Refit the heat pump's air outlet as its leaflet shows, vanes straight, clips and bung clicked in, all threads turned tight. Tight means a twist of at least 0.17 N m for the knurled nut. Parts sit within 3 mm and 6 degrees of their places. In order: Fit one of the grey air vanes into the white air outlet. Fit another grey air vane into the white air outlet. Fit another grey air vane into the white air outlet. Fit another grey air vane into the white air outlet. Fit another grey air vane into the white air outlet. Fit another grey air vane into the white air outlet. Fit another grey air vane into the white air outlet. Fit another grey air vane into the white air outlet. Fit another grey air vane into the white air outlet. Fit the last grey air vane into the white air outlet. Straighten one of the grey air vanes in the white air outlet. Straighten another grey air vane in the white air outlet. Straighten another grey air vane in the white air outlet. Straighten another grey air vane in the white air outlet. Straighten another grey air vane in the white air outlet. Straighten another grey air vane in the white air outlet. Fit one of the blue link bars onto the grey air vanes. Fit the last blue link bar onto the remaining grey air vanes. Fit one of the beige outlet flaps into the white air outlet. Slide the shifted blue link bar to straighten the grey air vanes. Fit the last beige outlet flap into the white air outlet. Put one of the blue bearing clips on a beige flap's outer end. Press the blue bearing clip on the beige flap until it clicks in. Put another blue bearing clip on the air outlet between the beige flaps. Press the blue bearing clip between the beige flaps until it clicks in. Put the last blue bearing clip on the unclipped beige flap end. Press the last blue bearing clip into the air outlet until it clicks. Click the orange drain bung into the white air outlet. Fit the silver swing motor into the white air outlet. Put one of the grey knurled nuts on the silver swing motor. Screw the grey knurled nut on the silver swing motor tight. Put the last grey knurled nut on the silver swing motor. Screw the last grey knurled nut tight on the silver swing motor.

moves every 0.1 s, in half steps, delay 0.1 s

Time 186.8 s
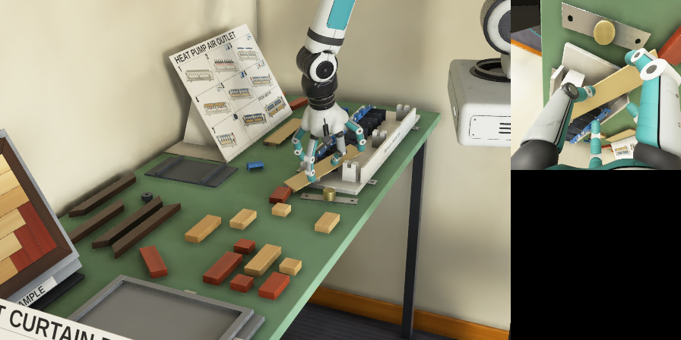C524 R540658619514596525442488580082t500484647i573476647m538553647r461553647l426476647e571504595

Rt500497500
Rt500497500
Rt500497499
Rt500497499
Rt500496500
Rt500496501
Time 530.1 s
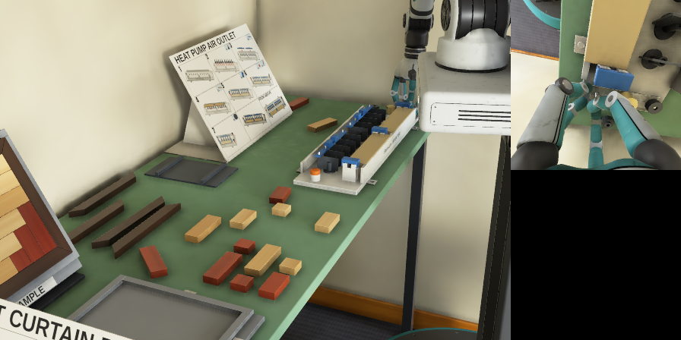C524 R609666730496600492461506592030t500478647i492502633m513520648r487519647l479493646e611523673

R494498497502450503500m508499501
R495498496502428503500m508499500
R496500497503420505500m503500498
R500502500503426505500m496500498
R502502499503444505500m494501499
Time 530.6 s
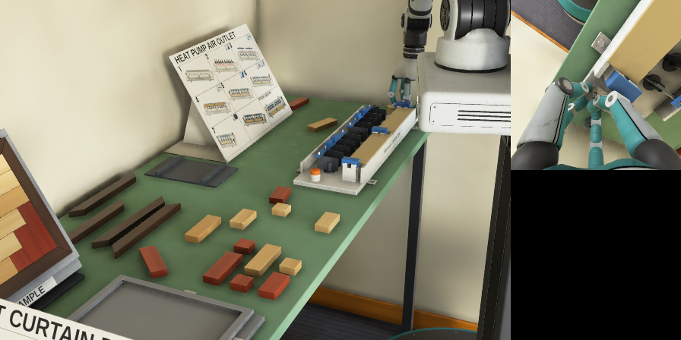C524 R608666730496600492423502563032t500478647i492502633m520517648r487519647l479493646e611523673

R501502497502464503500m495501500
R499500498501482502500m497500500
R499498498
hold
hold
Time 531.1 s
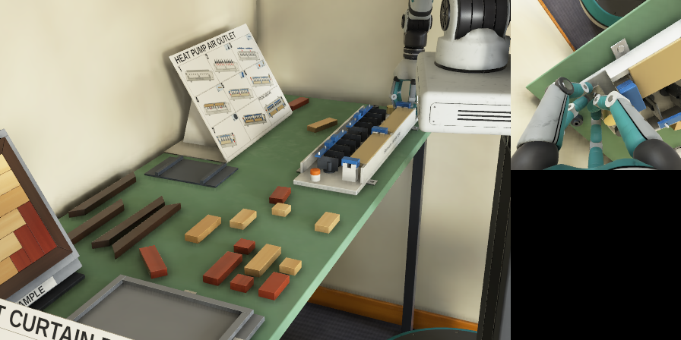C524 R608667730495600492407499537029t500478647i492502633m514518647r487519647l479493646e611523674

Rt500510500m494493500r505493500l508503500
Rt500521492m490488493r509487493l516505492
Rt500524489m489485490r510485490l517506490
Rt500525484m490486489r510485489l517506489
Rt500523485m490487489r509486489l516506489
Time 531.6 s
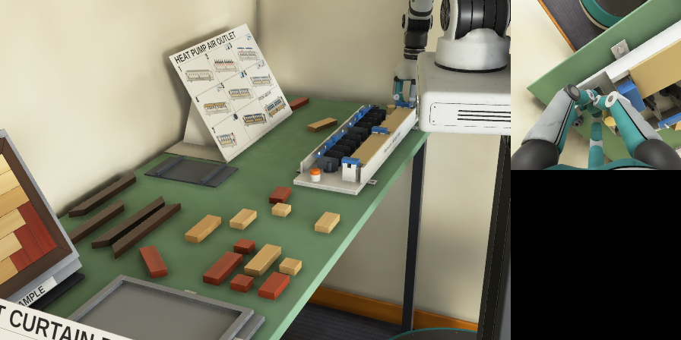C524 R609667730496600492407499537001t500495642i491504631m505506640r494511643l488496643e611523674

Rt500522485m490488489r509485489l516505489
Rt500523483r508485488l516504488
Rt500519485
Rt500517487
Rt500516487
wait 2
R496504497499516498500t500516488
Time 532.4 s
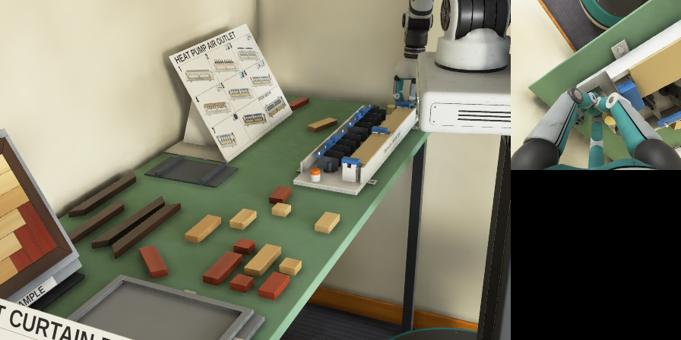C524 R609666730496600492407499537000t500497642i490505630m505506640r495511643l489498642e611523673

R496504497498534497500
R496504497498548497500
R496504497497560495500
R496504497497566495500
R496504497497566495500
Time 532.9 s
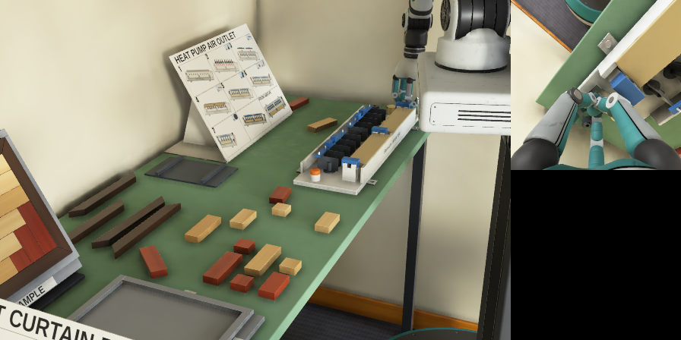C524 R609666730496600492424503565000t500497642i490505630m505506640r495511643l489498642e611523673

R496504497497560495500
R496504497497554495500
R496504497498544497500
R498504497499532498500
R498504497499520498500
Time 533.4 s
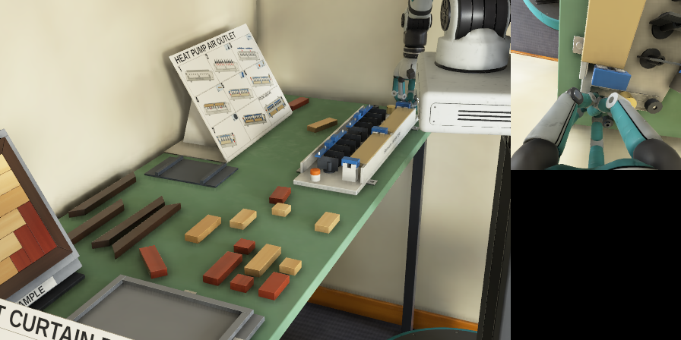C524 R609666730496600491467507594000t500497642i490505630m505506640r495511643l489498642e611523674

R498504497500510500500
hold
hold
hold
R497504499500486500500
